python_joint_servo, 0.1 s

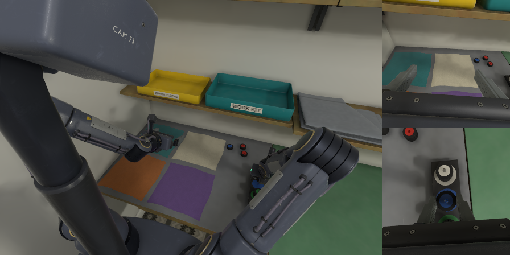R joints 17 34 2 109 -66 11 42, 530 -307 74, 46 0 -89, 0 -100 -1, 37. L joints -35 10 -4 138 -126 41 130, 452 104 283, 90 -6 -44, -7 -100 0, 110. Torso joints 468. Base. Camera -117 -180 819, 74 24 -62, 32 -95 1
right.servo_j([0.296, 0.599, 0.030, 1.895, -1.151, 0.196, 0.731])
right.gripper.move(0.037)
left.servo_j([-0.604, 0.172, -0.075, 2.416, -2.206, 0.713, 2.275])
left.gripper.move(0.110)
torso.move(0.468)
base.move(0.000, 0.000, 0.000)

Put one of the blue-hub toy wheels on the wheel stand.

right.servo_j([0.275, 0.610, -0.003, 1.895, -1.171, 0.173, 0.758])
right.gripper.move(0.028)
